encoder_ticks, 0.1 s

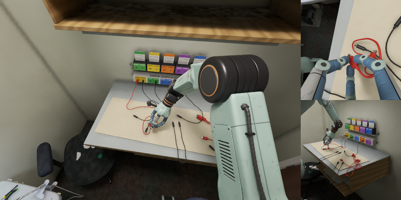R joints -16 43 95 33 60 16, 401 251 911, -42 40 -82, 79 -28 -54, 12, tips 0 -12 147, 13 7 148, -14 7 148. Torso joints 306. Base. Head 8 50. Camera 46 221 1554, 64 9 -77, 14 -99 0
1864,2542,3130,2428,2732,2236,12,0,-12,147,13,7,148,-14,7,148,306,0,0,2048,2140,2616

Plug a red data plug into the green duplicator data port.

1841,2529,3113,2371,2715,2208,0,0,-12,146,2,4,143,-1,5,143,306,0,0,2048,2140,2616
